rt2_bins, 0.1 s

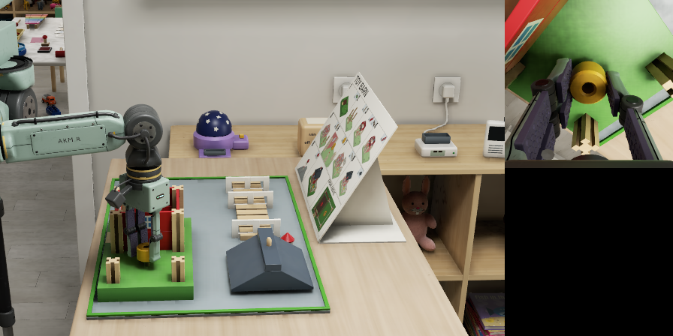R 602 -272 74, 0 0 -100, 84 -55 0, 33. Base. Camera 971 -1671 815, -11 92 -37, 99 13 2

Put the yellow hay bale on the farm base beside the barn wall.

0 128 128 124 128 128 128 254 128 128 128
